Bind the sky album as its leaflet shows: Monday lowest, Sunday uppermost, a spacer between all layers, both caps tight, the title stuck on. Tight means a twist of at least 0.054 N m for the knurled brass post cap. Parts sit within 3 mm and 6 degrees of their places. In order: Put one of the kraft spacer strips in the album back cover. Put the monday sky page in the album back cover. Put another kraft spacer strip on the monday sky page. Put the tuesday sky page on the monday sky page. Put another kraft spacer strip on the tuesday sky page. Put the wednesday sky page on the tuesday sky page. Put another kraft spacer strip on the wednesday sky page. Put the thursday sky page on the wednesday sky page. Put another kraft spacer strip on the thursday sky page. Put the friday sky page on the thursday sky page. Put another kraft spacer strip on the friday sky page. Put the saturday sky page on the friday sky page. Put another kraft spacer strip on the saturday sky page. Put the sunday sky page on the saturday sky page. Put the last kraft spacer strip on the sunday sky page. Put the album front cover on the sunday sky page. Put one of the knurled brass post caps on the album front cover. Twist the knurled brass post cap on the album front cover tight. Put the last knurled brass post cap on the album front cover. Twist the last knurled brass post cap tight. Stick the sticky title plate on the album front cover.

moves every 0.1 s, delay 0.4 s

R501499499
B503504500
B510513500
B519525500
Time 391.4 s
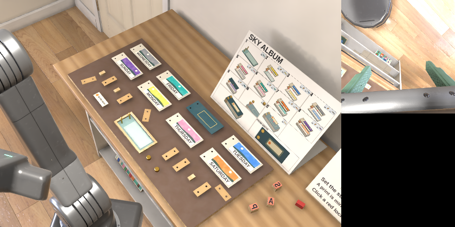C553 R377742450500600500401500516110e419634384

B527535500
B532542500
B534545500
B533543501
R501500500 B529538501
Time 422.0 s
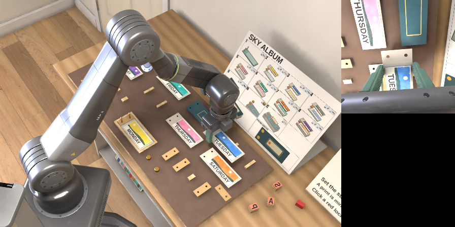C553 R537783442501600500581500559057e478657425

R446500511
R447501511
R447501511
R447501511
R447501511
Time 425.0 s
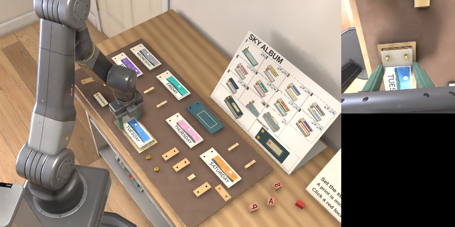C553 R464793462500600500581500559057e438647444

hold
hold
hold
hold
hold
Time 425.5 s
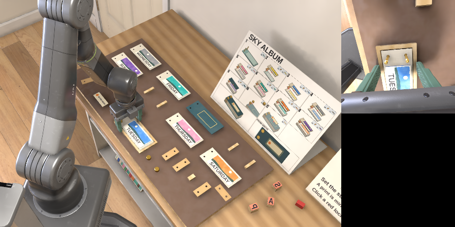C553 R464794462500600500581500559072e439648445

R500500499
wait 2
R500499499
hold
R500498499
R499493500
R497487503
R492484515
R487484528
R483489539
R480493545
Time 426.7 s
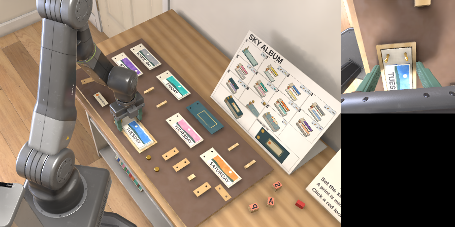C553 R464792462500600500581500559072e439647444

R478497548
R478499548
R479500548
R479501547
R479502546
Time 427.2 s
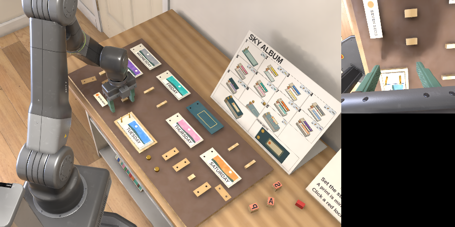C553 R455786481500600499581500559072e430646444

R480503542
R485503531
R491502520
R496501509
R499500502
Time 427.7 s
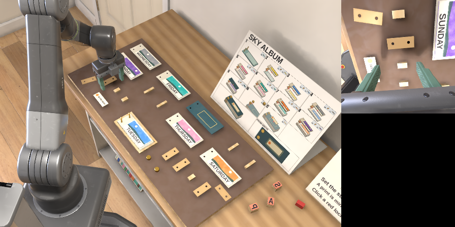C553 R444787507500600499581500559072e423653456

hold
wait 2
R500503499
R500506500
R500510500
R500513499
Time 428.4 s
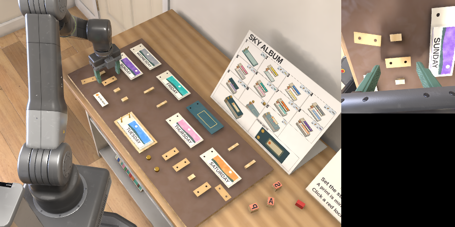C553 R441788514500600500581500559072e420657461

R500512499
R500507499
R500503499
hold
hold
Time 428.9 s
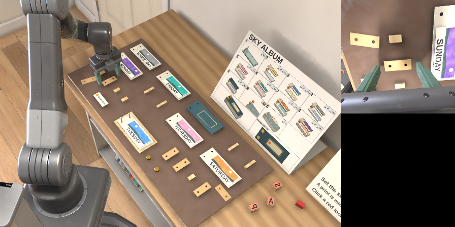C553 R441793514500600500581500559072e421659464

hold
R500499499500500500481
hold
hold
hold
hold
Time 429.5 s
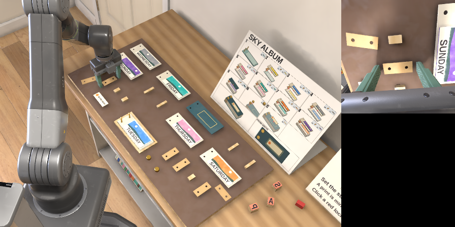C553 R441795514500600500581500559072e421660465

hold
R500495499501500500494
R500488499
R502480493
R506475484
R511477472
R516484461
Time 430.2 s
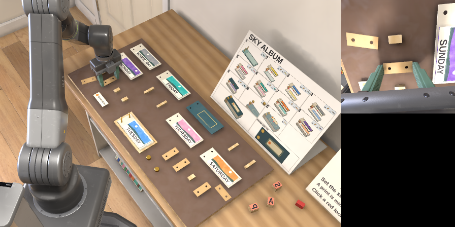C553 R441794514500600500581500559058e421659463

R519491454
R521495452
R521498451
R520501451
R519502452
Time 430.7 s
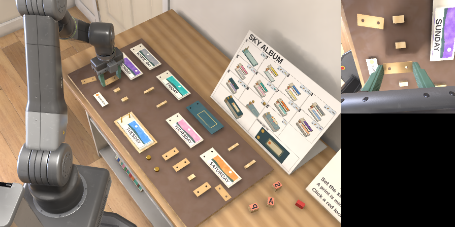C553 R446783501500600501581500559057e424648450

R519502454
R516502461
R510501472
R505501484
R502500494
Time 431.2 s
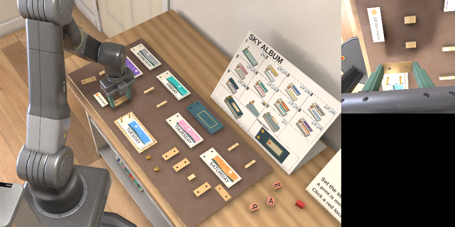C553 R456783477500600501581500559057e430643441

hold
hold
hold
R497501503
R495503506
